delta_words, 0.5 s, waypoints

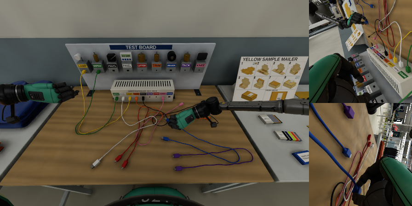R 86 497 336, -60 61 52, -62 6 -78, 3, tips 15 34 124, 17 60 125, 7 44 64, -10 42 57, -22 41 52. L -366 321 378, 29 37 88, -94 -6 33, 12, tips 16 -28 124, 15 -66 125, 7 -43 74, -10 -40 66, -22 -39 59. Base. Head 0 43. Camera 565, 0 73 69, 100 0 0

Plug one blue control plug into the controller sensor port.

R right 5 up 16 away 30 tipnear 1 cw 21 tipleft 1 close 3t502516495i502484494m500501498r500501499l500500499 L right 0t500500500i500500499m500500500r500500500l500500500 B500500500
